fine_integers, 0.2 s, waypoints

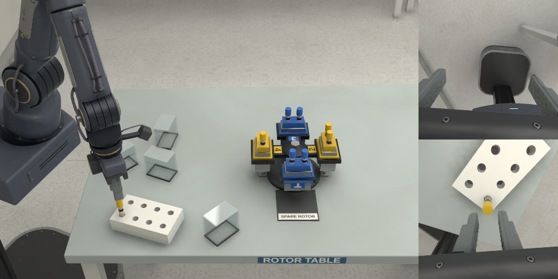R -24 -458 121, 0 0 -100, -63 -77 0, 26. L 434 186 362, 0 0 -100, 0 -100 0, 110. Base. Camera -719 -1106 1015, 67 38 -64, 45 -89 -5
-2354,-45846,12140,-29559,10567,60,2553,43369,18596,36231,-31407,-2,29,11000,0,0,0

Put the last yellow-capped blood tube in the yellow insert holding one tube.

-2307,-45852,11829,-29563,10561,57,2553,43386,18587,36228,-31413,-1,18,11000,9,-12,-3
